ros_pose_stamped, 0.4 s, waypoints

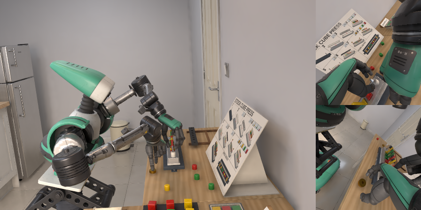R 399 -167 44, 0 0 -100, 6 100 0, 53, tips 15 12 125, 24 81 126, 7 81 125, -10 40 66, -22 39 59. L 486 -109 100, 2 -3 -100, -89 45 -3, 23, tips 15 -25 124, 24 -63 126, 6 -63 125, -10 -42 57, -22 -41 52. Base. Camera 468 -1352 544, -3 98 -21, 100 1 -7
right_pose: {position: {x: 0.3986, y: -0.1667, z: 0.0440}, orientation: {x: 0.032, y: 0.999, z: 0.000, w: 0.001}}
right_gripper: {position: 0.0535}
right_thumb: {thumb_x: 0.0148, thumb_y: 0.0125, thumb_z: 0.1246}
right_index: {index_x: 0.0241, index_y: 0.0806, index_z: 0.1257}
right_middle: {middle_x: 0.0068, middle_y: 0.0813, middle_z: 0.1253}
right_ring: {ring_x: -0.0099, ring_y: 0.0399, ring_z: 0.0661}
right_little: {little_x: -0.0216, little_y: 0.0388, little_z: 0.0594}
left_pose: {position: {x: 0.4857, y: -0.1089, z: 0.1000}, orientation: {x: -0.523, y: 0.852, z: -0.017, w: 0.001}}
left_gripper: {position: 0.0232}
left_thumb: {thumb_x: 0.0148, thumb_y: -0.0248, thumb_z: 0.1244}
left_index: {index_x: 0.0243, index_y: -0.0626, index_z: 0.1260}
left_middle: {middle_x: 0.0062, middle_y: -0.0635, middle_z: 0.1253}
left_ring: {ring_x: -0.0095, ring_y: -0.0416, ring_z: 0.0568}
left_little: {little_x: -0.0219, little_y: -0.0409, little_z: 0.0521}
base: {forward: 0.0000, left: 0.0000, turn_left: 0.000}

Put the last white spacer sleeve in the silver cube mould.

right_pose: {position: {x: 0.3936, y: -0.1581, z: 0.0410}, orientation: {x: -0.004, y: 1.000, z: -0.001, w: 0.000}}
right_gripper: {position: 0.0537}
right_thumb: {thumb_x: 0.0154, thumb_y: 0.0119, thumb_z: 0.1246}
right_index: {index_x: 0.0241, index_y: 0.0807, index_z: 0.1257}
right_middle: {middle_x: 0.0068, middle_y: 0.0814, middle_z: 0.1252}
right_ring: {ring_x: -0.0099, ring_y: 0.0398, ring_z: 0.0662}
right_little: {little_x: -0.0213, little_y: 0.0388, little_z: 0.0595}
left_pose: {position: {x: 0.4888, y: -0.0812, z: 0.1658}, orientation: {x: -0.617, y: 0.787, z: -0.013, w: 0.004}}
left_gripper: {position: 0.0429}
left_thumb: {thumb_x: 0.0147, thumb_y: -0.0181, thumb_z: 0.1244}
left_index: {index_x: 0.0233, index_y: -0.0758, index_z: 0.1250}
left_middle: {middle_x: 0.0062, middle_y: -0.0757, middle_z: 0.1253}
left_ring: {ring_x: -0.0095, ring_y: -0.0402, ring_z: 0.0629}
left_little: {little_x: -0.0209, little_y: -0.0381, little_z: 0.0567}
base: {forward: 0.0006, left: 0.0000, turn_left: 0.000}
